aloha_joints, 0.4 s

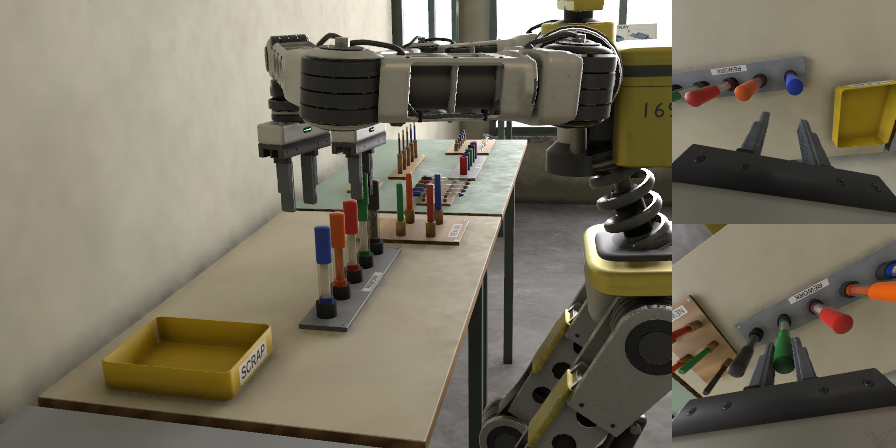R joints 86 28 -85 109 -93 94 -84, 388 -62 147, 0 0 -100, 26 97 0, 23. L joints 95 39 -89 104 -85 93 -137, 433 142 182, 0 0 -100, 37 93 0, 40. Torso joints 380. Base. Camera 73 1201 464, 27 -92 -28, -96 -26 -5
[1.656, 0.681, -1.557, 1.807, -1.486, 1.620, -2.387, 0.36, 1.493, 0.483, -1.477, 1.897, -1.616, 1.645, -1.468, 0.21, 0.380, 0.000, 0.000, 0.000]

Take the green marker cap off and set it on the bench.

[1.656, 0.680, -1.557, 1.807, -1.486, 1.620, -2.387, 0.36, 1.540, 0.493, -1.436, 1.912, -1.554, 1.691, -1.482, 0.00, 0.380, 0.000, 0.000, 0.000]
